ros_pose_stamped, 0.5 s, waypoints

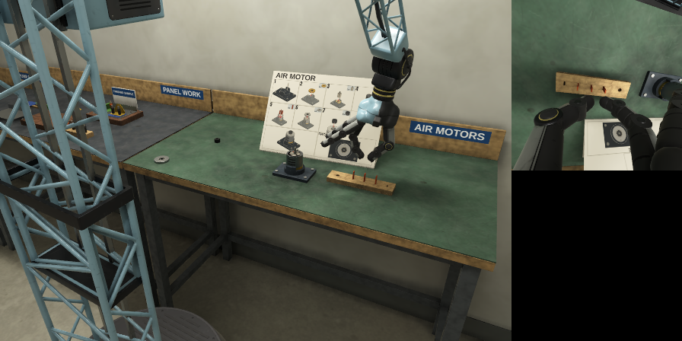R 569 -489 112, -3 13 -99, -18 97 14, 8, tips 0 -17 175, 30 124 157, 0 15 178, -30 124 158. Camera -506 -778 625, 75 47 -47, 53 -85 -2
pose: {position: {x: 0.5688, y: -0.4890, z: 0.1123}, orientation: {x: 0.090, y: -0.994, z: -0.068, w: 0.008}}
gripper: {position: 0.0084}
thumb: {thumb_x: 0.0000, thumb_y: -0.0167, thumb_z: 0.1752}
index: {index_x: 0.0303, index_y: 0.1244, index_z: 0.1573}
middle: {middle_x: 0.0000, middle_y: 0.0150, middle_z: 0.1779}
ring: {ring_x: -0.0303, ring_y: 0.1239, ring_z: 0.1577}

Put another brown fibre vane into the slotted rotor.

pose: {position: {x: 0.5735, y: -0.5273, z: 0.0787}, orientation: {x: 0.027, y: -0.998, z: -0.065, w: 0.001}}
gripper: {position: 0.0085}
thumb: {thumb_x: 0.0000, thumb_y: -0.0175, thumb_z: 0.1753}
index: {index_x: 0.0303, index_y: 0.1238, index_z: 0.1577}
middle: {middle_x: 0.0000, middle_y: 0.0152, middle_z: 0.1780}
ring: {ring_x: -0.0303, ring_y: 0.1245, ring_z: 0.1576}
